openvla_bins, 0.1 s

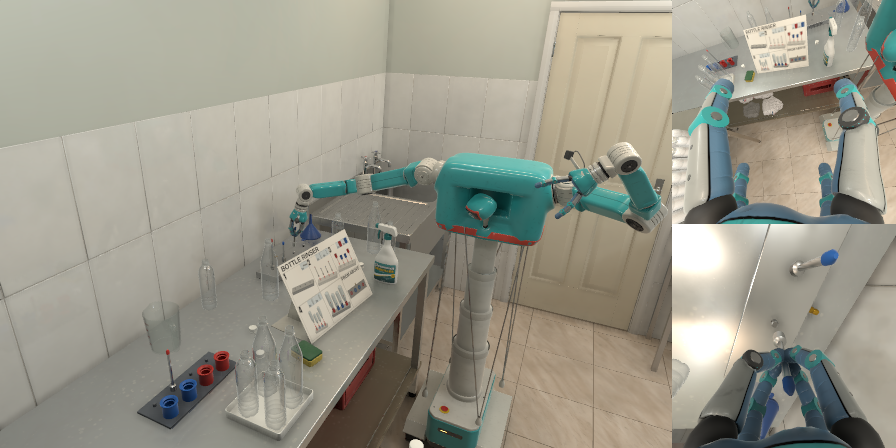R -196 47 2230, -24 89 38, -65 -44 62, 2, tips 0 -6 123, 6 0 122, 0 9 123, -9 0 123. L 644 -74 1399, -70 50 51, 5 -68 73, 126, tips 0 73 123, 73 0 123, 0 -73 123, -73 0 123. Base. Camera 1041, 1 -92 -39

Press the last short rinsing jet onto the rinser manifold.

128 128 128 128 128 128 0 128 128 128 128 128 128 128 128 129 128 128 128 128 128 128 128 128 128 255 128 128 128 128 128 128 128 128 128 128 128 128 128 128 128
